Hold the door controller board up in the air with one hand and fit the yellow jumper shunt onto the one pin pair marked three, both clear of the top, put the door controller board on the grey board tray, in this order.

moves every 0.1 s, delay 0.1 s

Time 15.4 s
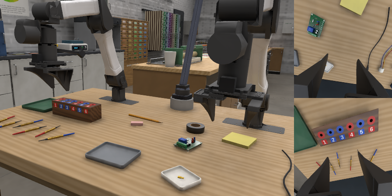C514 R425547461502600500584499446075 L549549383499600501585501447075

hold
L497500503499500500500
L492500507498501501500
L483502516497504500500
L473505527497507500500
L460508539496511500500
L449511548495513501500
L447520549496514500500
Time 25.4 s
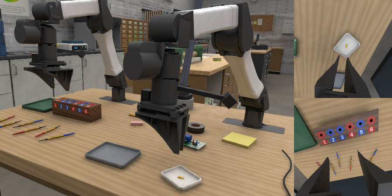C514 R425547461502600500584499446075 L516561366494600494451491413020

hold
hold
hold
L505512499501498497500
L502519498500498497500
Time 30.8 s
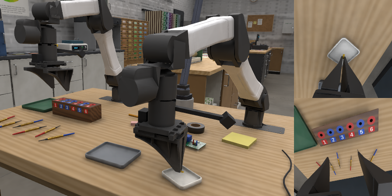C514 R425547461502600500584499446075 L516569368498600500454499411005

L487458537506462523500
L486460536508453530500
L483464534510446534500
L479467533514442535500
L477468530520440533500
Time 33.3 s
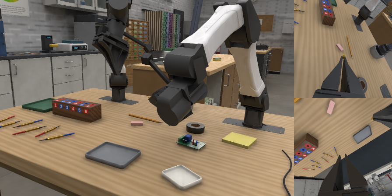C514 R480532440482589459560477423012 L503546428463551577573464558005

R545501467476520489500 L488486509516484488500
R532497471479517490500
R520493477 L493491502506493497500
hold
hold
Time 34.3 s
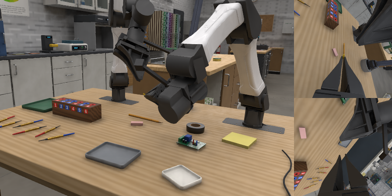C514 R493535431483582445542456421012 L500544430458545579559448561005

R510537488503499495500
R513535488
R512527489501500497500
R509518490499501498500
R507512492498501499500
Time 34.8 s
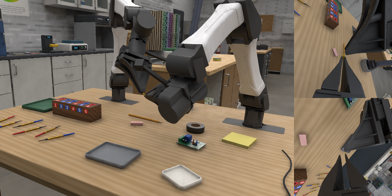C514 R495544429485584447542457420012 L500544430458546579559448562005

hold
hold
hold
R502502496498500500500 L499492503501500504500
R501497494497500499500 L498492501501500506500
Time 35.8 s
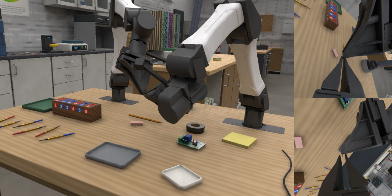C514 R495544426486582445541454421012 L500544430457544579560449562005

hold
R501499499499500500488
hold
R501498498
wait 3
L499496501501500502510
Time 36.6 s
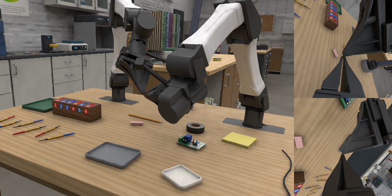C514 R495544427486582445541455421001 L500544430457544579560449562005

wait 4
L500495501
L502497499501500501500
L505500495500500499500
L509502490499501499518
L515503485498501499500
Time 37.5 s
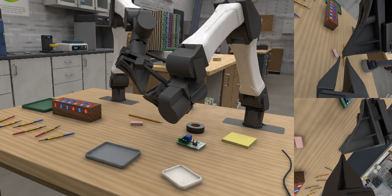C514 R495544427486582445541455421001 L500544429457544579561449561019

R501494496497499501500 L524506478493501501533
R500487492494498504500 L534509472485502504500
R497481489492495509500 L544514469478503505523
R494476488490493515500 L553517467472505505500
R492472487488490522500 L560518466467506504500
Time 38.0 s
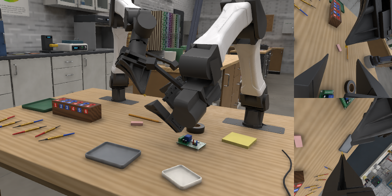C514 R495543426484581444544455422001 L509546420455551573560457567075

R490468486487487528500 L562517464462508503500
R487467486488486532500 L560521463460508502500
R484468486489486535500 L556527466461508499500
R481474488492486538500 L551534469462508497500
R479486490496486541500 L545540471464508495500
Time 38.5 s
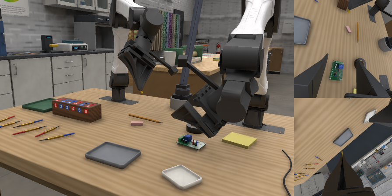C514 R492540424471571436566466433001 L527551409456572554563483576075

R479492491499488541500 L537540474468507495500
R480493492500490539500 L528535477472506496500
R482496493500492534500 L520527481478505497500
R484498494501494529500
R487499496501496522500
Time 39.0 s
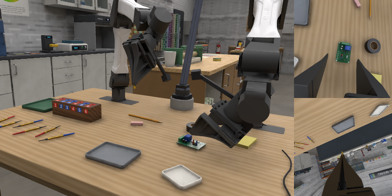C514 R488536422456557430581491442001 L536562404462585537567497575075

R490501497 L505504491
R494503498501499511500 L504501494494501500500
hold
hold
L502503501497499500500
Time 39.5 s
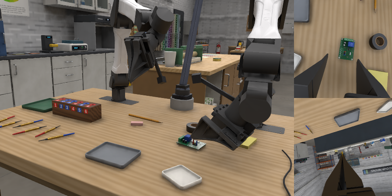C514 R485534422452551429583500444001 L537563402463587533567501574075

L501508505497498499500
L501516510497497499500
L501524513497496499500
R500509500 L502531512498495499500
L501535509499496498500
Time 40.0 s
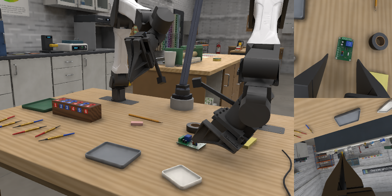C514 R485534422451551429583500444001 L538568406463587533566499575075

L499531504
L498524499
hold
hold
hold
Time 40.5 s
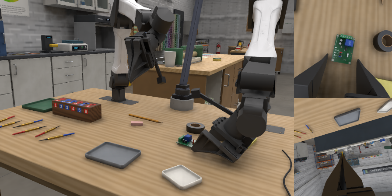C514 R485534422451551429583500444001 L538574407462587531564501577075

L500510501
L500509501500499498460
L500504501500499499460
L500499501500500500460
L501498503501500500460
L502498503501500500490
L501498503501500500490
L501498503501500500490
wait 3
L499492500500500500500
L497486498499500501500
L494478499498499500500
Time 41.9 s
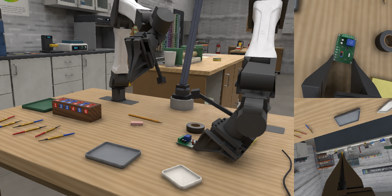C514 R485534422451551429583500444001 L537574406461587530564502577049

L489470499498498500500
L481462499497497500500
L472456501497497499500
L465453506498496499500
L460454510500495498500
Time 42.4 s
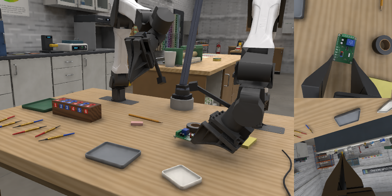C514 R485534422451551429583500444001 L533566407461587528564504577049

L457461512502493496500
R500509499 L454470512503492495500
R502514497502499502500 L448476508502491497500
R504520494503497501500 L443480503500491499500
R505526490503497500500 L442485501500491500500
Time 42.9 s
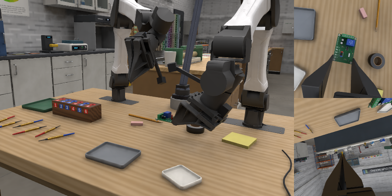C514 R486534421451551429583500444001 L519556411461588527562503579049

R504531487 L444489500500491501500
R504532487 L453494498
R504529488 L463497498
L474498496500494500500
hold
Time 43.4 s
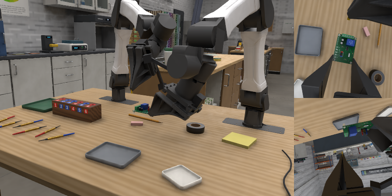C514 R487541418452552429583502445001 L504552413459587526558503582049

L489499494
R500510497502499500500
hold
hold
R503507498502500500500
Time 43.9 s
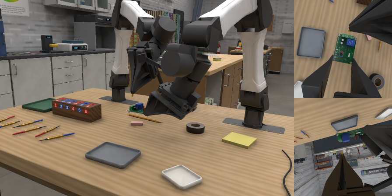C514 R487541417453552429584501445001 L502551413458587525555502583049

R506503497501501500500
R509502493501502500500
R513502489501503501500
R515502485501503500500
R518503484
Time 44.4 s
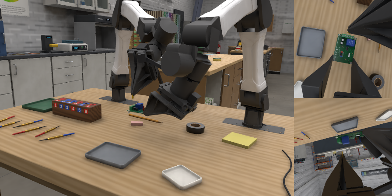C514 R489542416452552429583501445001 L502551413458587525555502583049

R519506486502503501500
R518509487503503501500
R515510489
R512512492
R507515496
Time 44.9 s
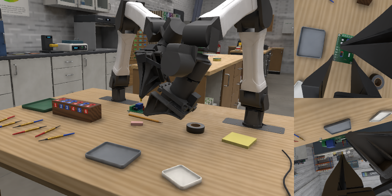C514 R495543410452553430583501444001 L502551413458587525555502583049

R504517498501502501500
hold
hold
hold
hold
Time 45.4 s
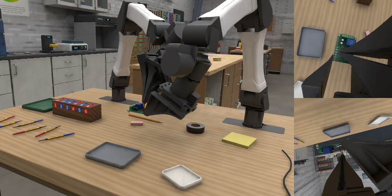C514 R496546410452554431582502443001 L502551413458587525555502583049

R503505499500500499500 L496498498501498500500
R505502499501498498500 L498497499502497500500
R506501499 L499497500503497500500
hold
R505500499
R504500499500499499500 L499497501502499501500
R503500499
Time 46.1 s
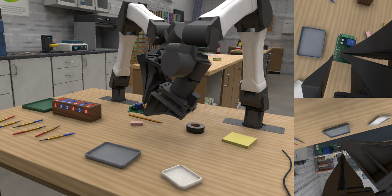C514 R496546410452555431583501444001 L502551412458587525554501584049

hold
hold
R502499499499501498500 L499497501502498500500
R502499498498502497500 L498497500503497500500
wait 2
R501499499
R501499499499501499500 L499497501
L499497501501499501500
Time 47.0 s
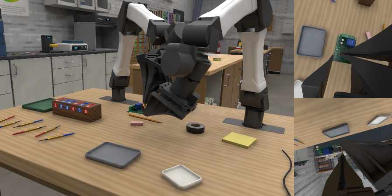C514 R496546410452555431582500443001 L502551412458587525552501585049

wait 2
R500505499501500501500
R500510499502500501500 L499496502501500501500
R499513499503500502500
R499515499
R499517500504500502500 L499495501
R500518501 L498494501501500502500
R500519502505500502500 L497492501501500503500
R499522504506499502500 L496490501501500504500
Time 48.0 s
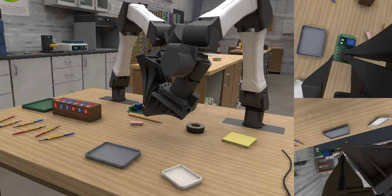C514 R496547410452555432582501443001 L502551412458587525552501585049

R499526506508499502500 L494487502501501505500
R498531508510499503500 L492483502500501507500
R498537510512499503500 L490479502500501508500
R498543513514498504500 L489475501500501510500
R498549517516498504500 L487471501500502512500
R497554521519497504500 L485466502500502514500
R496558524521497505500 L483462502500503516500
R496561526522497505500 L482458503500503517500
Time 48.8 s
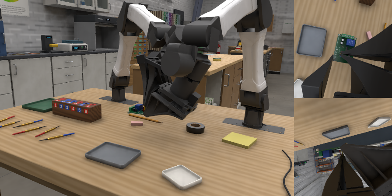C514 R496548409452555432582501443001 L502551412459588524552501585049

R496561527 L481458503
hold
L481457504
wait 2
R497526512510499502500 L490477503501502510500
R499497500500500500500 L497493502501500503500
R500487497497500499500 L499497502501500501500
R500483497496500499500 L500498502501500500500
R500481497495500499500 L500499502
R500480497 L501499502501500500500
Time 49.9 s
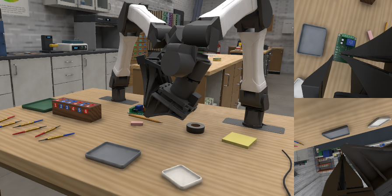C514 R496548409451555432582501442001 L502552412460588523552501585049

R500480497
R500481497495500499500
L500499502
L500499502501500500500
hold
hold
R500491497498500499500 L500498502
R500498498499500500500 L499497502501500501500
R500499498 L499496502
hold
hold
R500499499500500501500 L498496501502499501500
R499499499500499501500 L498496501502498500500
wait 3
L499496501
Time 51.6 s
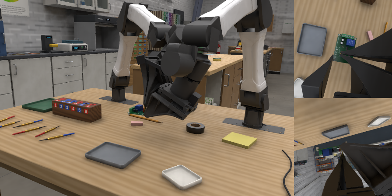C514 R496547409451554432582501443001 L502552412460588524551501586049

R500499499 L499496501501500501500
hold
hold
R500499499499501499500 L498496501502499501500
R500499498 L498496501502498500500
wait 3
R500499499 L499496501501500501500
hold
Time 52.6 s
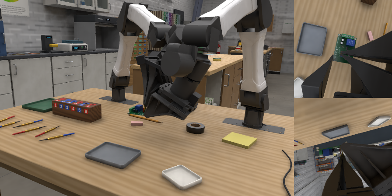C514 R496547409451554432582501443001 L502552412460588524550500586049

hold
hold
R501499499498502498500
hold
hold
R500499499499501499500
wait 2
R499505500501500501500
R500509500502500501500
R500511500
R500512500
R500514501503500502500 L498495501
R500517501504500502500 L498494501501500502500
R499520502505500502500 L497492501501500503500
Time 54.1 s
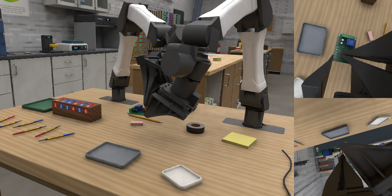C514 R497548409451554431582500442001 L502552412460588524550500586049

R499523504506500502500 L495490501501501504500
R498527506508499502500 L493486501501501505500
R498532508510499502500 L492483501500501507500
R499538511512499503500 L490479501500501509500
R499545514514498503500 L488475501500502510500
R499551517517498504500 L486471501500502512500
R498555520519497504500 L484466501499502514500
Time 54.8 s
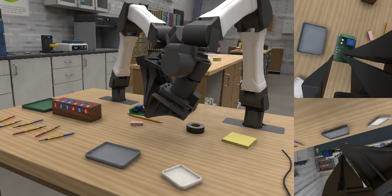C514 R497549408451554432581501442001 L502552411460589523550500587049

R497559523521497504500 L482462502500503516500
R497562525522497504500 L481459502500503517500
R497562526 L480458503500503518500
hold
hold
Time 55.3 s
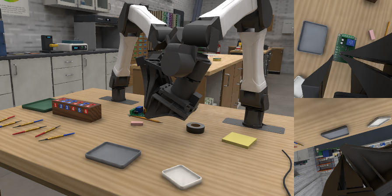C514 R497549408451554431581500442001 L503553411461590522550501587049

R497565531525496504500 L477453504501504521500
R497570535528496504500 L475448505501505523500
R500500500500500500500 L500500500500500500500
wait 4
R500500501
R499493501 L499496502
R499486501500499500500 L498495503501500502500
R497484502500497499500
R494484503499495498500
R488481507498491497500
R480478512496487496500
R473480515496488496500
